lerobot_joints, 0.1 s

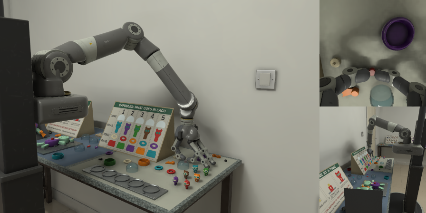R joints 0 64 -34 95 42 44 11, 569 -242 10, 0 -1 -100, 8 -100 1, 7, tips 0 -17 158, 30 122 159, 0 13 160, -30 123 158. Torso joints 854. Base. Camera -376 -929 441, 73 67 -15, 67 -74 1
{"j1.pos": -0.3, "j2.pos": 64.0, "j3.pos": -34.0, "j4.pos": 95.4, "j5.pos": 42.2, "j6.pos": 44.4, "j7.pos": 10.6, "grip.pos": 5, "thumb_x.pos": 0.0, "thumb_y.pos": -17.4, "thumb_z.pos": 158.5, "index_x.pos": 30.3, "index_y.pos": 122.4, "index_z.pos": 159.1, "middle_x.pos": 0.0, "middle_y.pos": 13.3, "middle_z.pos": 160.3, "ring_x.pos": -30.3, "ring_y.pos": 123.3, "ring_z.pos": 157.7, "t1.pos": 854.2, "forward.pos": 0.0, "left.pos": 0.0, "turn_left.pos": 0.0}

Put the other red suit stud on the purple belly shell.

{"j1.pos": -0.3, "j2.pos": 63.8, "j3.pos": -34.1, "j4.pos": 95.5, "j5.pos": 42.0, "j6.pos": 44.5, "j7.pos": 10.7, "grip.pos": 4, "thumb_x.pos": 0.0, "thumb_y.pos": -17.0, "thumb_z.pos": 157.6, "index_x.pos": 30.3, "index_y.pos": 121.0, "index_z.pos": 160.6, "middle_x.pos": 0.0, "middle_y.pos": 11.8, "middle_z.pos": 159.3, "ring_x.pos": -30.3, "ring_y.pos": 119.3, "ring_z.pos": 161.7, "t1.pos": 854.2, "forward.pos": 0.0, "left.pos": 0.0, "turn_left.pos": 0.0}
